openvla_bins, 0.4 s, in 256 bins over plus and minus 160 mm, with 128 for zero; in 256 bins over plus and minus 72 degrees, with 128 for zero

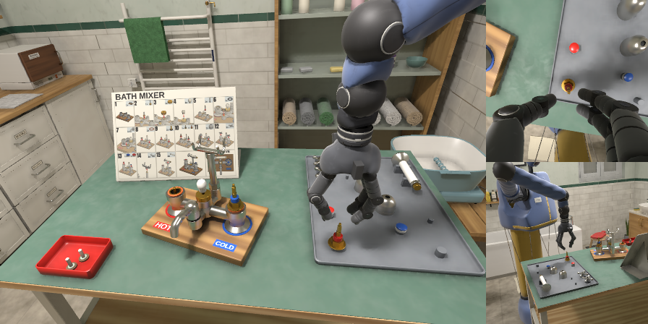R 214 107 612, 6 84 54, 100 -5 -3, 36, tips 0 -30 177, 15 29 178, -15 28 178. Base. Camera 552, -6 -84 -54

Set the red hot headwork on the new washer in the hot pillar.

128 131 130 128 128 128 61 128 128 128 128 128 128 128 128 128 128 128 128
